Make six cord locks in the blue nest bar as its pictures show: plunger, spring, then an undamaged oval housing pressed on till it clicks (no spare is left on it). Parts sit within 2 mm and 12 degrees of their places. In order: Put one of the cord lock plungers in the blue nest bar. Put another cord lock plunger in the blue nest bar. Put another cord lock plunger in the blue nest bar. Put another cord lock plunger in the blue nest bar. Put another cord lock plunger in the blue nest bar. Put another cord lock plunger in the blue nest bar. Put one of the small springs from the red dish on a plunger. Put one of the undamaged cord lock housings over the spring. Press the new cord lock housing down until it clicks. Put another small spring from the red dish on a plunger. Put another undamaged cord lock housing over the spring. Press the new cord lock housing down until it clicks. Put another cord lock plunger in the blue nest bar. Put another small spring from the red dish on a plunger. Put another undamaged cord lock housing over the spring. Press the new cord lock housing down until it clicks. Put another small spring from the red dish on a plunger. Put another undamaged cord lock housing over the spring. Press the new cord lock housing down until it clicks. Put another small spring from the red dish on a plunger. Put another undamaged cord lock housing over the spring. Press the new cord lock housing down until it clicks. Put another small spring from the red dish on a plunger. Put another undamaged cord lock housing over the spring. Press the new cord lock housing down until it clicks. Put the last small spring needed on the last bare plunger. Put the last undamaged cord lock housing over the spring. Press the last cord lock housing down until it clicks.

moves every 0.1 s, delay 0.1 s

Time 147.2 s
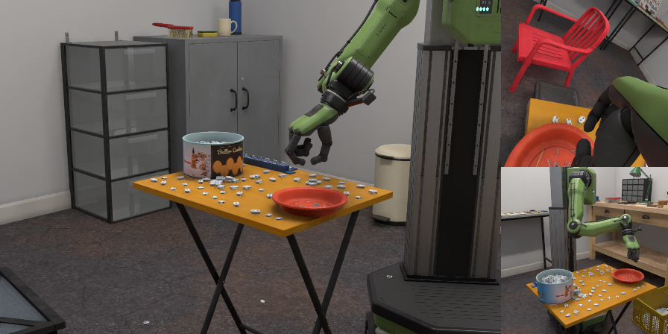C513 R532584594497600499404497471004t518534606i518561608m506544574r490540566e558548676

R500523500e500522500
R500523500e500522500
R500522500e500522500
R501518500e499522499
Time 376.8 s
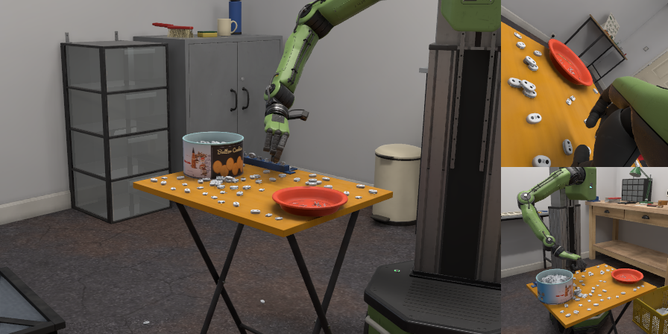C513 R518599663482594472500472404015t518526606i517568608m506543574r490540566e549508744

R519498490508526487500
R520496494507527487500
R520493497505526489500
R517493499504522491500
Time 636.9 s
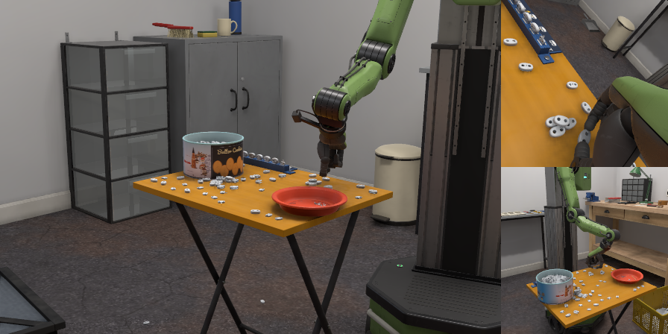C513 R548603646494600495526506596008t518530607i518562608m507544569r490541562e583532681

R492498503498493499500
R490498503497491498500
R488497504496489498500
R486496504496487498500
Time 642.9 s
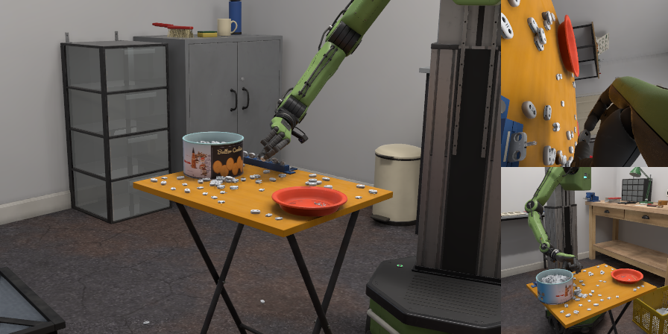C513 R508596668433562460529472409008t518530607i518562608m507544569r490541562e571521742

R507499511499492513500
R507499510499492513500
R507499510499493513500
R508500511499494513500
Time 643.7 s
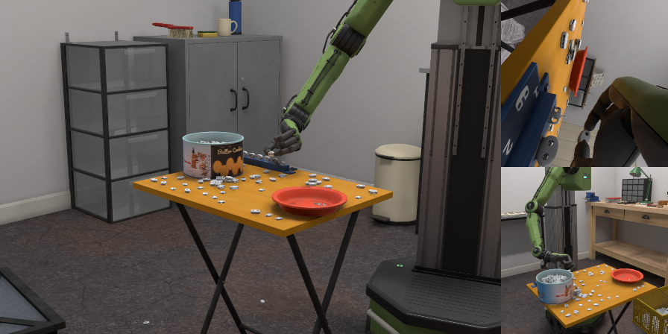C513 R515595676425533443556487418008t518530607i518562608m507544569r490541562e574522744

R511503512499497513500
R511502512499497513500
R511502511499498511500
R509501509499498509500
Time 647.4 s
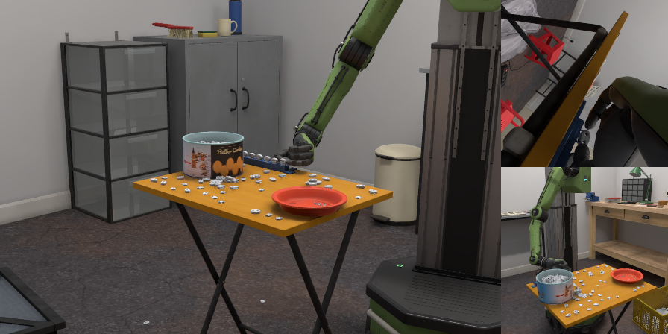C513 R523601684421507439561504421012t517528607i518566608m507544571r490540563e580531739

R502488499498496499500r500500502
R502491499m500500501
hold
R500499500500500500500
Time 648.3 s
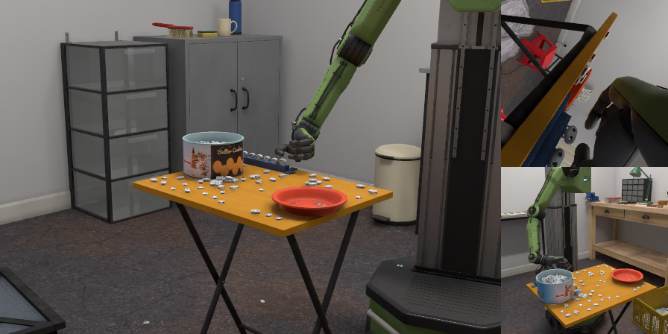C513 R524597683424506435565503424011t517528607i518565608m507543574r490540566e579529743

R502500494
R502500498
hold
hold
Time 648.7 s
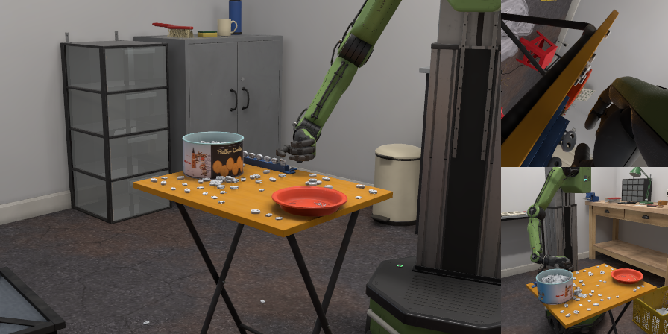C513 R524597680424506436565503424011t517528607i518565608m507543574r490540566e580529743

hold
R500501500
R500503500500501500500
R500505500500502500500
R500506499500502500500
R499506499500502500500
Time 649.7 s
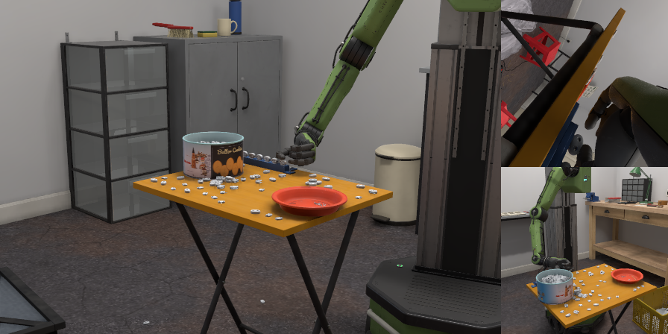C513 R524600680421506439562503421011t514528607i518565608m507543574r490540566e581531740

hold
R500502501t506500500
R501502501500500499500t507500500
hold
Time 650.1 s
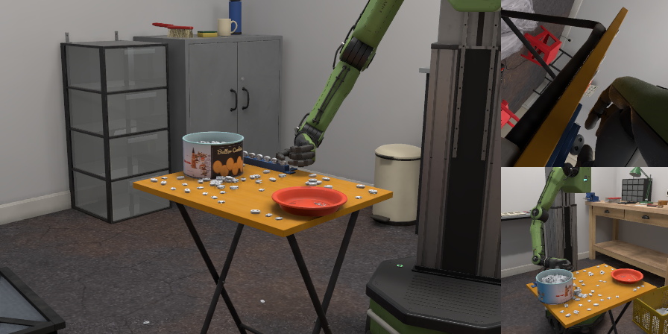C513 R523600680421506439561503421011t514529606i518565608m507543574r490540566e581532739

Rt508500500
hold
R500501502
R500496502t509501499e501494499
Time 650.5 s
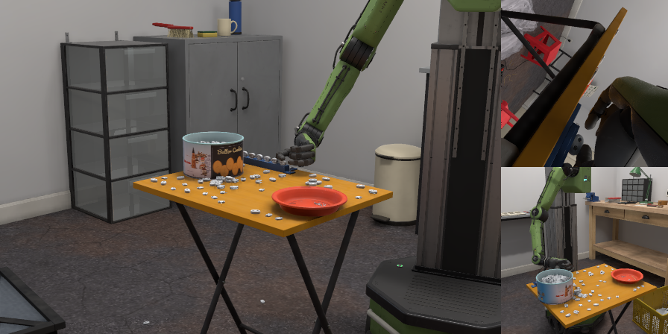C513 R523600680421506439561503421011t515528607i518565608m507543574r490540566e581531739

R501489501e501488498
R501486501e501485498
R501489500e500489498
Rt496500501
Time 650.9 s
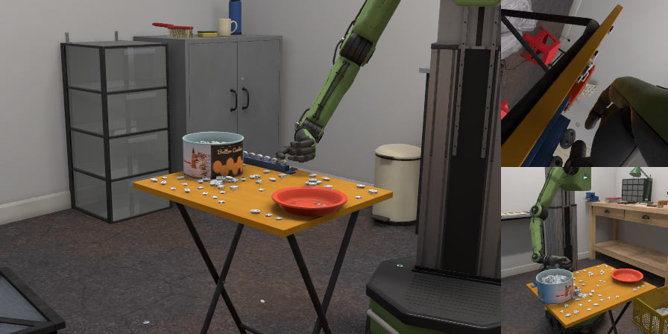C513 R523597680421507439561503421011t523529606i518565608m507543574r490540566e581527739

Rt494500501
hold
hold
Rt499499500
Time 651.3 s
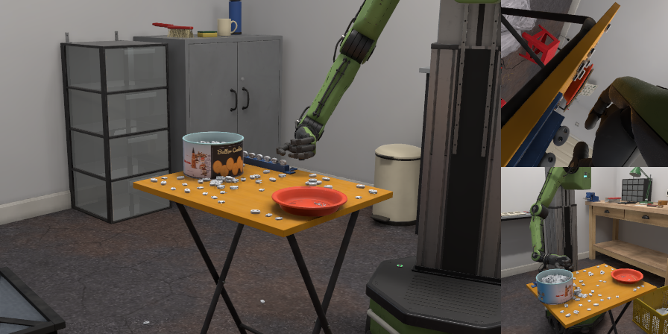C513 R524595680421506439561503421011t519529607i518565608m507543574r490540566e581526739

hold
R501493503500498500500t499491500i499509500
R504484507499494501500t498486503i498514501
R508478510499491501500t498488502
R511477512498490501500
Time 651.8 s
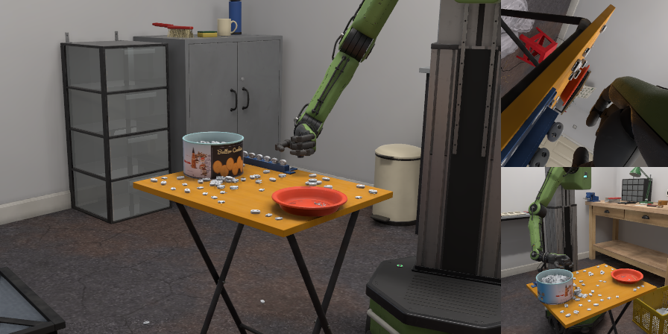C513 R524592681423506436564502423023t517521607i517573609m507543574r490540566e580524743

R513478513498490501500
R513479514497490501500
R514480515497491501500
R514482516496492501500
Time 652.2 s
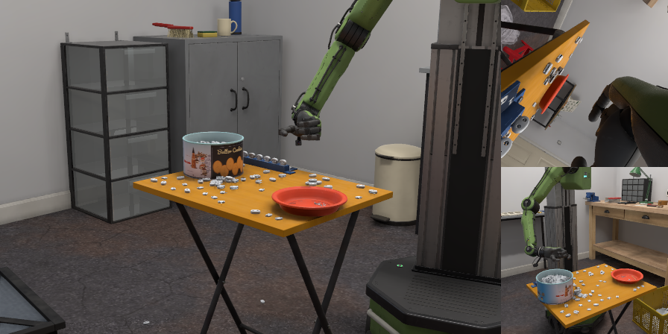C513 R530583686433503426574501433032t516515609i516579609m507543574r490540566e578517752

R511487512497494501500
R505494505
hold
hold
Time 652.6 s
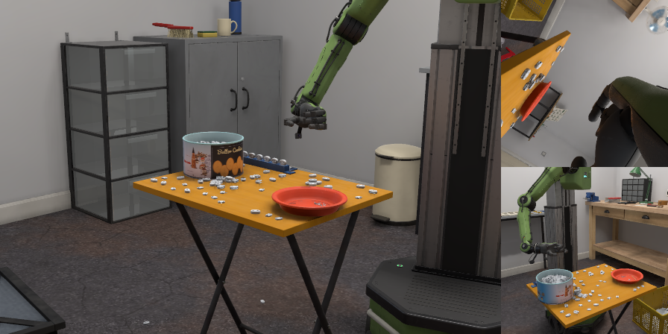C513 R534578691440500420580500440032t516515609i516579609m507543574r490540566e578513757

hold
hold
hold
hold
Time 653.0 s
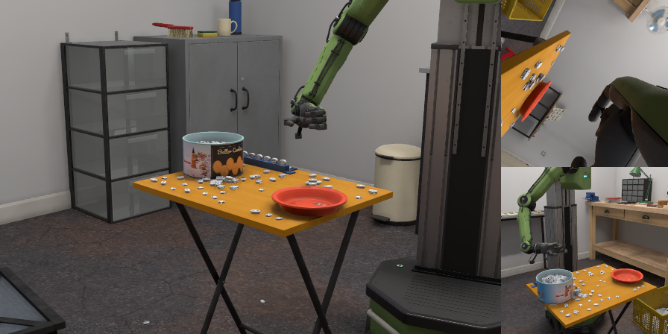C513 R534578691440499420580500440032t516515609i516579609m507543574r490540566e578513757

hold
hold
hold
hold
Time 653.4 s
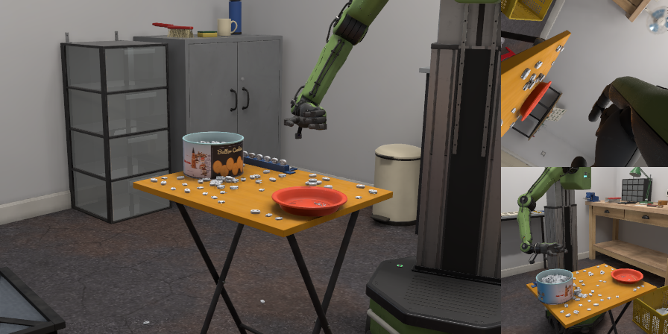C513 R534578691440499420580500440032t516515609i516579609m507543574r490540566e578513757

done
